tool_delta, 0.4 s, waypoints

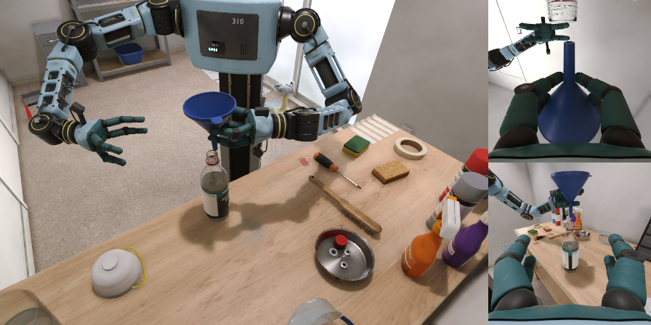R -284 441 559, 99 4 -14, -14 1 -99, 112, tips 19 -64 131, 19 64 131, -19 64 131, -19 -64 131. L -65 376 523, -98 -8 -16, 17 -2 -99, 12, tips 18 13 131, 19 -15 131, -19 -39 131, -19 38 131. Camera 701, 1 68 73, 100 -1 0

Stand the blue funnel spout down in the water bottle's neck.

R500500500t500499500i500501500m500501500r500500500 L508495500501500497488t501495498i500509496m500507499r500494499
